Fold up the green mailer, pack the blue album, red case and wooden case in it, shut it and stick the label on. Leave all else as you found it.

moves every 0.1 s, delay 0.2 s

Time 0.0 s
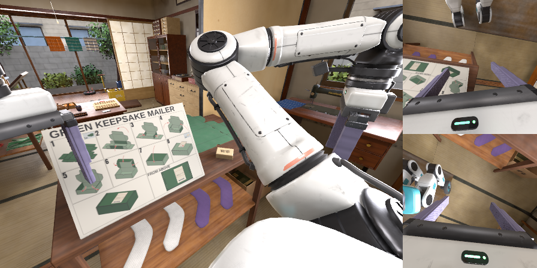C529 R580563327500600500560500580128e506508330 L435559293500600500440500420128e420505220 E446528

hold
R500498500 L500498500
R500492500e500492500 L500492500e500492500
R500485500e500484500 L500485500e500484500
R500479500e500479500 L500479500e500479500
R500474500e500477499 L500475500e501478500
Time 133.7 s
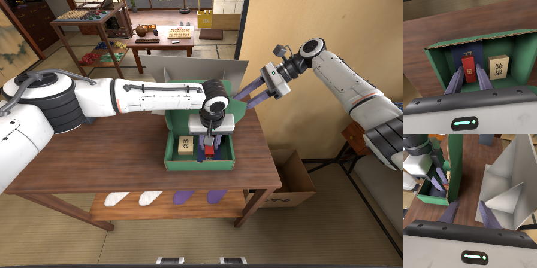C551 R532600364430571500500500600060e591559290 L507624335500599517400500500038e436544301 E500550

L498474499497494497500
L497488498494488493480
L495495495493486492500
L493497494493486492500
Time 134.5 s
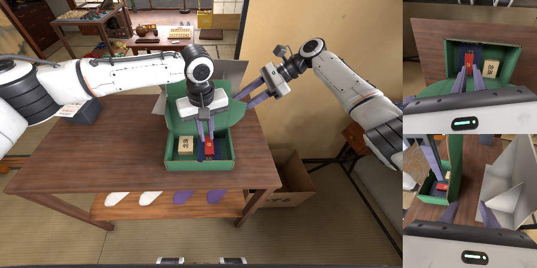C551 R532600364429571500500500600060e591559290 L503608332513599505405514471018e423540300 E500550

L489500489492486492500
L489500489492486492500
L490499489492486492500
L490499489493486492500
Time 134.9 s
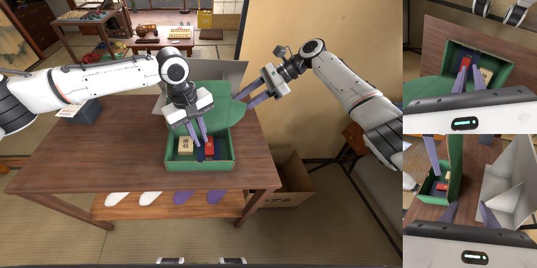C551 R532600364429571500500500600060e591559290 L499608327525597499416521449018e412545296 E500550

L491499489492486493500
L491499490492486493500
L491500490492486492500
L492500490492486492500
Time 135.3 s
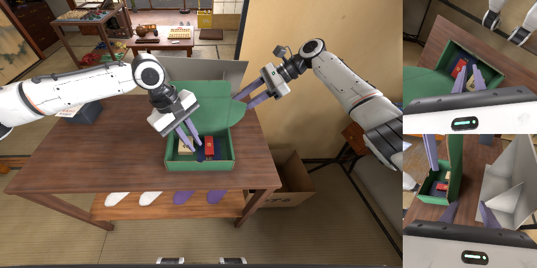C551 R532600364429571500500500600060e591559290 L494608322537593494432523430018e401548291 E500550

L493499491492486493500e480503486
L493499492492486493500
L493499493492486493500
L494500493492486492500
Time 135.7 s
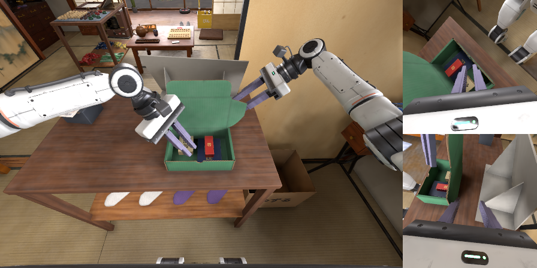C551 R532600364429571500500500600060e591559290 L491607318547588493450521416018e394550286 E500550

L495501493492486492500
L495501494492487493500
L496501496492487493500
L497501496492486493500
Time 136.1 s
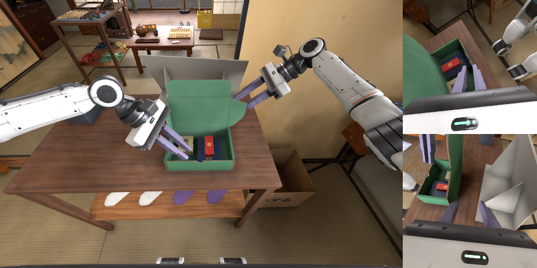C551 R532600364429571500500500600060e591559290 L488607315560580495474513404018e384553276 E500550

L498502497492486493500
L499506498493487493500
L499516499495492495500
L499526500
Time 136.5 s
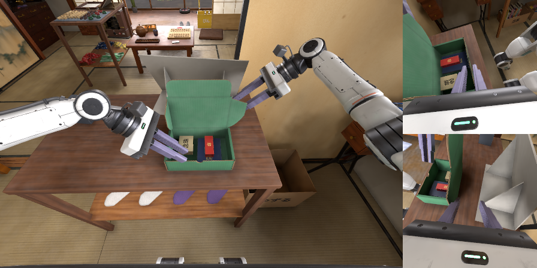C551 R532600364429571500500500600060e591559290 L487608314568574498493504400018e380555271 E500550

L500529500
L501526500500500500482
L500517500
L499509500
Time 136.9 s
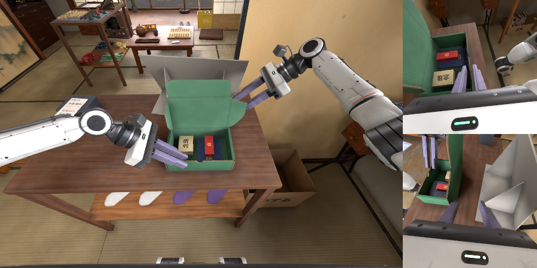C551 R532600364430571500500500600060e591559290 L487619313571570500500500400018e380561268 E500550

L500504500
hold
hold
R505500481
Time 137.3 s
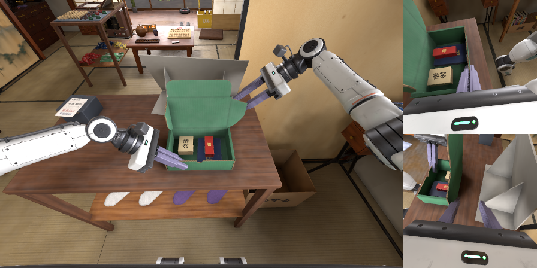C551 R532600364430571500500500600060e591559290 L487622313571570500500500400003e380562268 E500550

R508500463
R507500462
R501500469
R495500476
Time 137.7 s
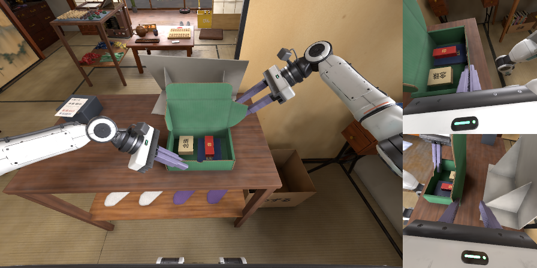C551 R534600357430571501501499600060e599563284 L487622313571570500500500400002e380562268 E500550

R491500482
R487499489
R483499494
R480500499 L499501504500497501500
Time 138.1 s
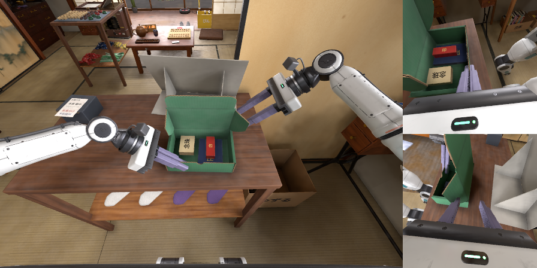C551 R533600346430571502501499600059e606567276 L487622312571570498498500400003e380562268 E500550

R478500504
R476499510
R474500515500500500460
R474501509500500500460
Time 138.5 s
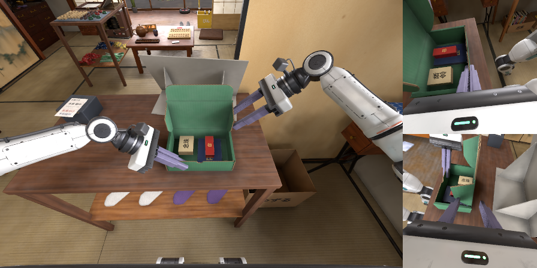C551 R525600346430571501500500600060e603568279 L487622313571571500501500400003e380562268 E500550

R476503501500501500460
R484501498
R494501499500500501468
R499500501
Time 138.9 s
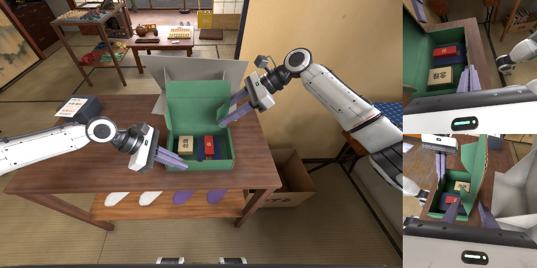C551 R515600349430571500500500600043e596568284 L487622313571571501501500400002e380562268 E500550

hold
hold
R500500500500500500497
R499500500
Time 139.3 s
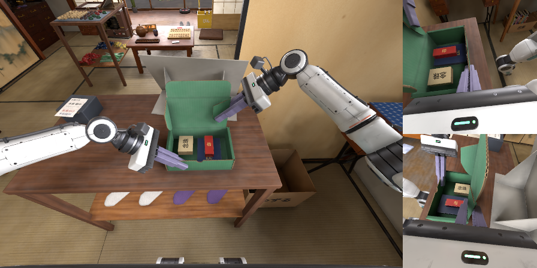C551 R513600349429571500500500600012e595568284 L487622313571571501501500400002e380562268 E500550

R499500501500501500540 L501501499500500500517
R500500501
R501500500
R503500500
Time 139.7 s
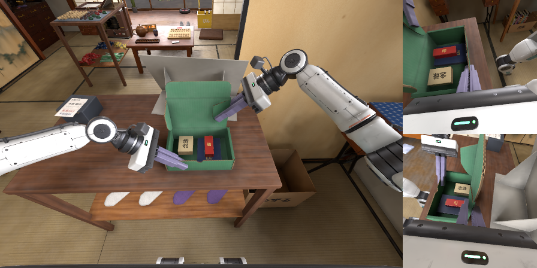C551 R513600349429571500500501600009e595568284 L487622313571571501501500400002e380562268 E500550

R505499499
R512498498
R521495498e514494494 L500498500
R534491495 L495487501
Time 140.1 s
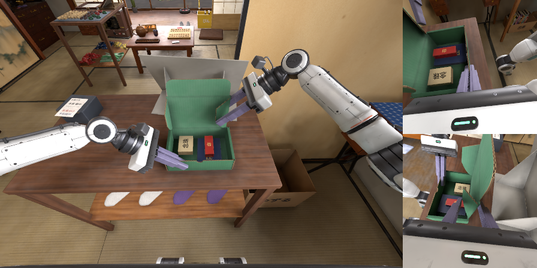C551 R515600348429571500501500600050e597568283 L487622313571571501501500400018e380562268 E500550

R540486493500500499512 L490476501e493486497
R527476497501500493500 L489471501e491483496
R509466503502501487500 L488473501499500501540
R492463507503502484500 L482483506499500505540
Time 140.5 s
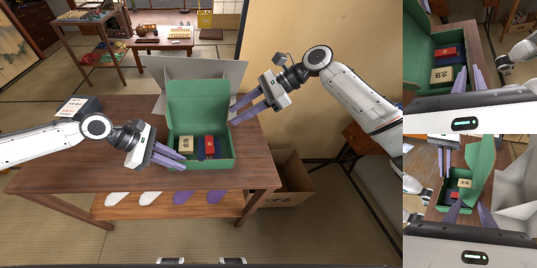C551 R529595346431572501501500600049e605563280 L484616313571571501501501400019e377557267 E500550

R483465509503501484500 L477493513499500510540
R477467510502501484500 L476501522499500512540
R474469510503501484500 L477506529499500512540
R471470511503501484500 L480508533500500511539
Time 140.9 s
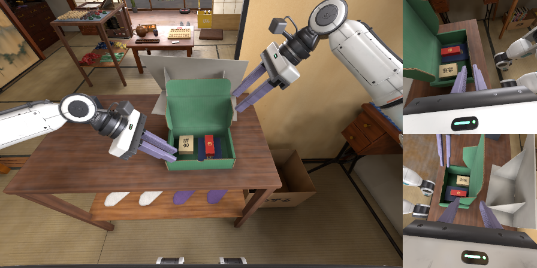C551 R527581349447584505502496600061e599553287 L477609316565576500501500400019e376553267 E500550

R469472511503501485500 L485509531501501509500
R468475511504501485500 L492510519501501506500
R467478511504501484500 L498510507
R468482511504501484500 L500508501
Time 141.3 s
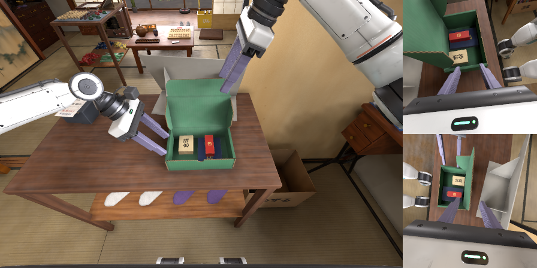C551 R514568354468594509502492600061e580537297 L469612329552585499500499400059e382551275 E500550

R471488510504501485500 L500507499
R481496508503500488500
R490502505503500491500 L499506499
R497503503
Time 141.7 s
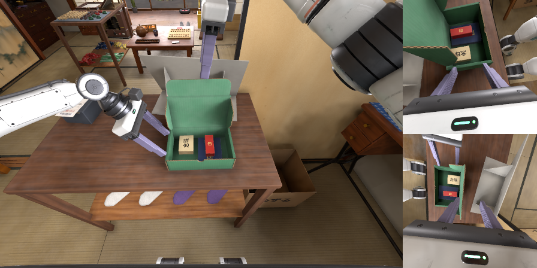C551 R501560358492599514501486599061e554522299 L468615332550586501500501400079e383552276 E500550

hold
R500501501500500500500
hold
hold
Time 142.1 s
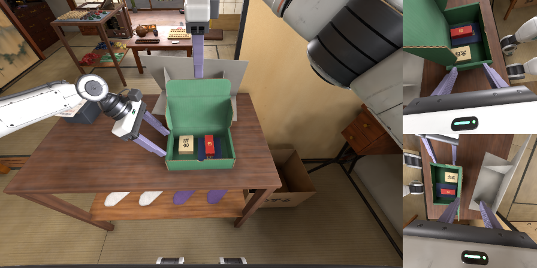C551 R498560360500599516500484599061e546520297 L468615332551586501500501400079e383552276 E500550

hold
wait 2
R500501502
hold
hold
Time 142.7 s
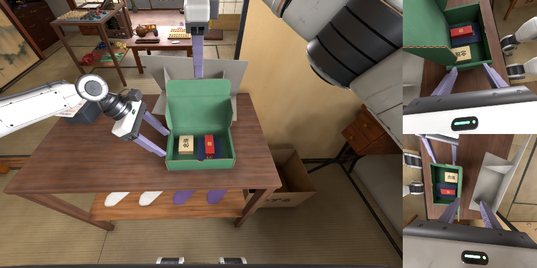C551 R498560360500599516500484599061e546520297 L468615332551586501500501400079e383552276 E500550

hold
R499505503500499500500
R499509505500498500500
R499509504
R500507501
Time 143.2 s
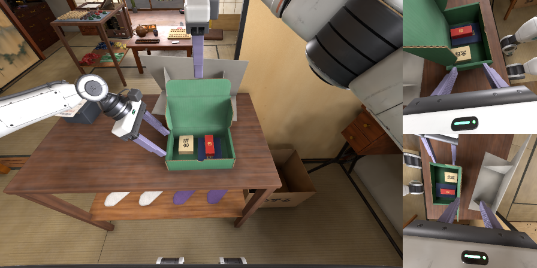C551 R498561360500599516499484599061e545520297 L468615332551586501500501400079e383552276 E500550

R500506491
R500507482e522508505
R501512476e528509505
R501516474e525513505
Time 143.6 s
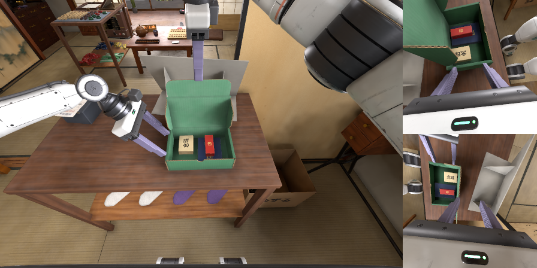C551 R498563359500599516498484599061e547522298 L468615332551586501500501400079e383552276 E500550

R500520478e521513503
R500523483e518509502
R500528487e517511501
R500530490
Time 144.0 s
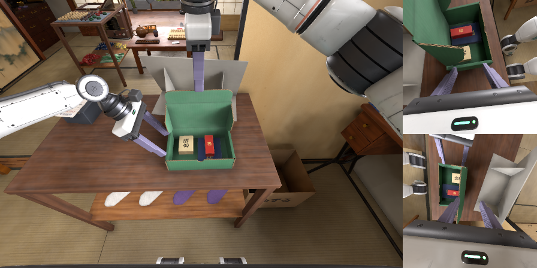C551 R498565349500599516498484599062e557525300 L468616332551586501500501400079e383553277 E500550

R500528492
R499527494
R499527497
R499524499
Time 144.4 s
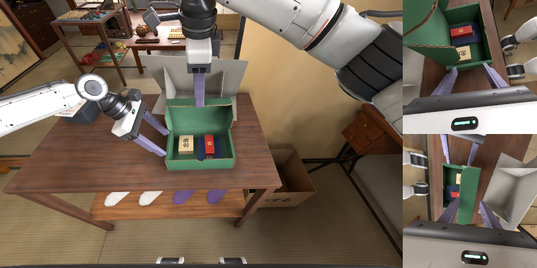C551 R498574343500599516498484599062e563529300 L468615332551586501500501400079e383552276 E500550

R500516500
hold
hold
R500502501500500500478
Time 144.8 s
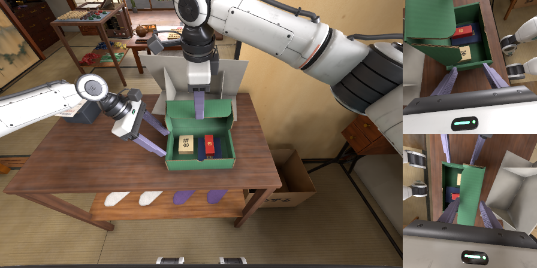C551 R498583341500599516498484599062e564535300 L468615332551586501500501400079e383552276 E500550

hold
hold
hold
hold
hold
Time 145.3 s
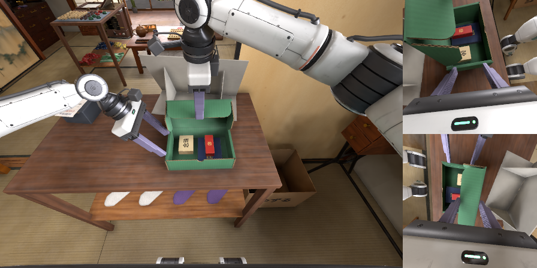C551 R498583341500599516498484599041e564535300 L468615332551586501500501400079e383552276 E500550

R500503501
R500507497
R500513491
R501518483502500500500
R501522477504500500500
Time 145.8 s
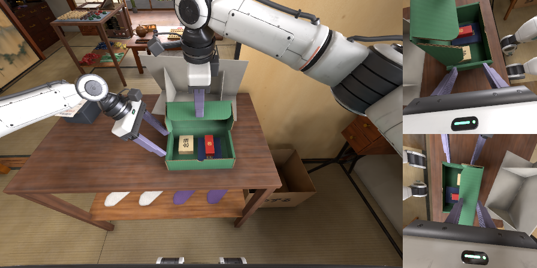C551 R498584341500599516498484599040e565535300 L468615332551586501500501400079e383552276 E500550

R501525477509500500500
R501528480513501500503
R501528484515501501500
R501526488515500501500
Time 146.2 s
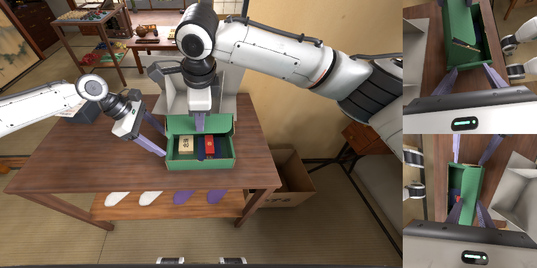C551 R498593331500596527498473596041e572542299 L468615332551586501500501400079e383552276 E500550

R501523491516500500500
R501521493516500500497e500509499
R501518495514500501500
R501516495510500501500
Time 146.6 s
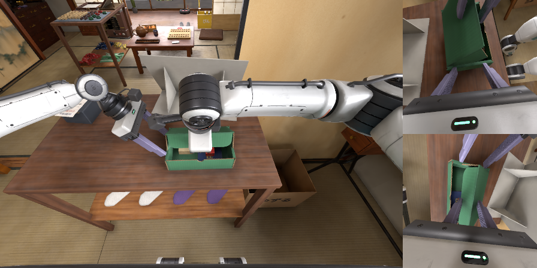C551 R498601326499588548498452588045e574546299 L468615332551586501500501400079e383552276 E500550

R501514492502501500500
R501513488493501499500
R501510488486500499500
R501508492482500500500
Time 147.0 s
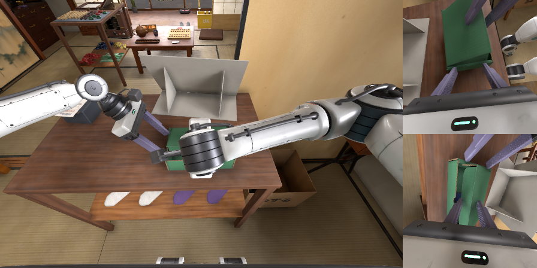C551 R498607323499580561499439580044e573550298 L468615332551586501500501400079e383552276 E500550

R501506497481500500503
R500507498481500499500
R500507499482500499500
R500508499482500500500
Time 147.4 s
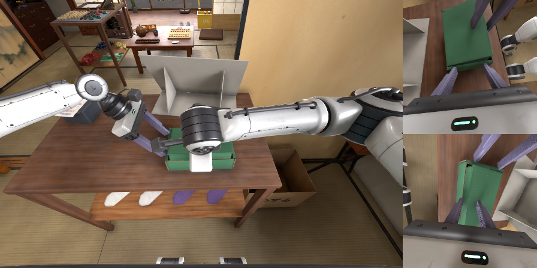C551 R499611319499593537498463593042e574551298 L468615332551586501500501400079e383552276 E500550

R500508500482500500500
R500508501483500499500
R500507501490500499500
R500505501497500500500
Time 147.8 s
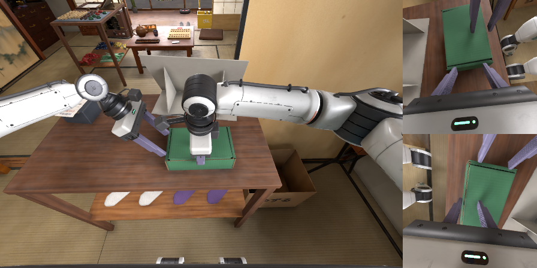C551 R499613319500599513498487599046e573552298 L468615332551586501500501400079e383552276 E500550

R500503500
hold
hold
R509486510500500506460
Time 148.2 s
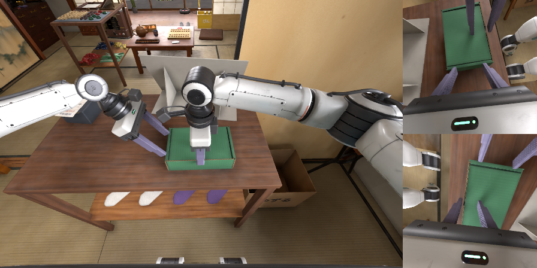C551 R499615319500600504498496600046e571553298 L468615332551586501500501400079e383552276 E500550

R518470522499500513460e537489494 L499504499
R526467531499500515460 L500496500498498501500
R527474532499500512460 L500489501
R517486520500500507479 L501489501e501501501
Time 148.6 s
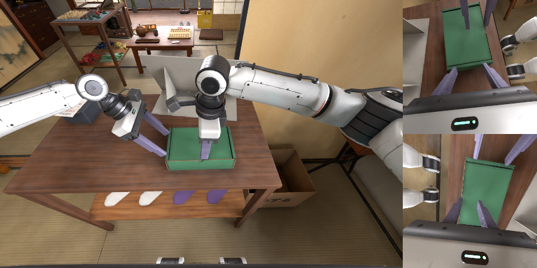C551 R503608323491600503498497600043e579551296 L468615331551586501500501400079e383552276 E500550

R506495506 L501495501500499500500e503514499
R500500500 Le504521497
Le506524497
Le507524497
